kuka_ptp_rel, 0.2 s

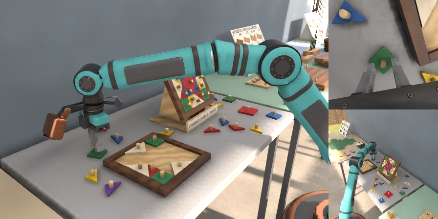R joints -29 36 65 0 80 -40, 872 458 36, 0 0 -100, -94 35 0, 34. Base. Camera 268 1105 526, 44 -81 -39, -88 -48 1

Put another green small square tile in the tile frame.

PTP_REL {A1 0.00, A2 0.05, A3 0.51, A4 0.00, A5 -0.56, A6 0.00}
